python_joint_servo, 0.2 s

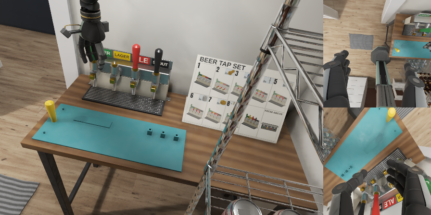R joints 108 40 -123 102 -68 9 98, 528 -248 261, -1 -1 -100, 62 79 -2, 46, tips 0 -33 145, 23 31 146, 0 31 146, -23 31 146. L joints 143 19 -128 93 -72 48 -115, 537 145 543, 0 0 -100, 0 -100 0, 126, tips 0 76 145, 23 -74 147, 0 -74 147, -23 -74 147. Torso joints 898. Base. Camera -111 -552 671, 75 5 -66, 17 -98 12
right.servo_j([1.880, 0.693, -2.140, 1.778, -1.180, 0.161, 1.715])
right.gripper.move(0.046)
right.move_thumb(0.000, -0.033, 0.145)
right.move_index(0.023, 0.031, 0.146)
right.move_middle(0.000, 0.031, 0.146)
right.move_ring(-0.023, 0.031, 0.146)
left.servo_j([2.496, 0.332, -2.232, 1.628, -1.257, 0.838, -2.009])
left.gripper.move(0.126)
left.move_thumb(0.000, 0.076, 0.145)
left.move_index(0.023, -0.074, 0.147)
left.move_middle(0.000, -0.074, 0.147)
left.move_ring(-0.023, -0.074, 0.147)
torso.move(0.898)
base.move(0.000, 0.000, 0.000)

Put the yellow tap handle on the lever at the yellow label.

right.servo_j([1.823, 0.629, -2.130, 1.844, -1.142, 0.093, 1.677])
right.move_index(0.023, 0.031, 0.147)
left.servo_j([2.495, 0.332, -2.232, 1.627, -1.257, 0.838, -2.009])
